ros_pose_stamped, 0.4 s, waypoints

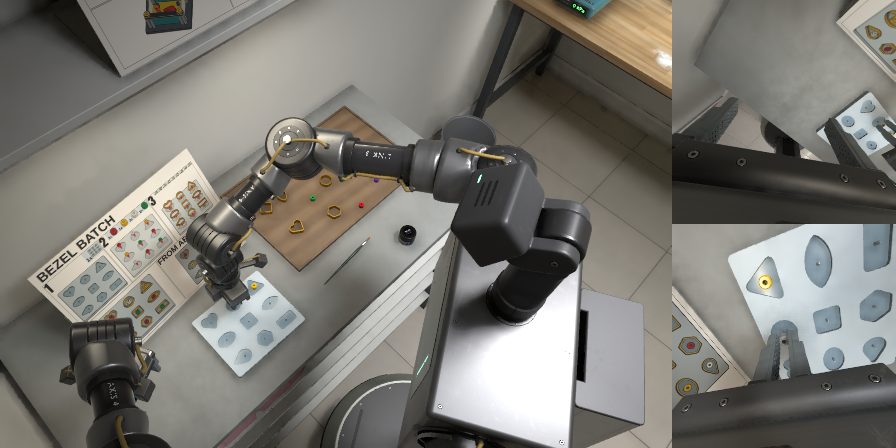R 553 -96 41, 0 0 -100, -83 56 0, 12. L 602 193 190, 0 0 -100, 0 -100 0, 110. Base. Camera 223 358 1267, 11 -51 -86, -96 -27 4
right_pose: {position: {x: 0.5526, y: -0.0957, z: 0.0414}, orientation: {x: -0.469, y: 0.883, z: 0.000, w: 0.002}}
right_gripper: {position: 0.0124}
left_pose: {position: {x: 0.6024, y: 0.1934, z: 0.1904}, orientation: {x: 1.000, y: 0.000, z: 0.000, w: 0.000}}
left_gripper: {position: 0.1100}
base: {forward: 0.0000, left: 0.0000, turn_left: 0.000}

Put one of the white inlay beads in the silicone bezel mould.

right_pose: {position: {x: 0.5509, y: -0.0964, z: 0.0345}, orientation: {x: -0.469, y: 0.883, z: 0.000, w: 0.002}}
right_gripper: {position: 0.0100}
left_pose: {position: {x: 0.6026, y: 0.1929, z: 0.1904}, orientation: {x: 1.000, y: 0.000, z: 0.000, w: 0.000}}
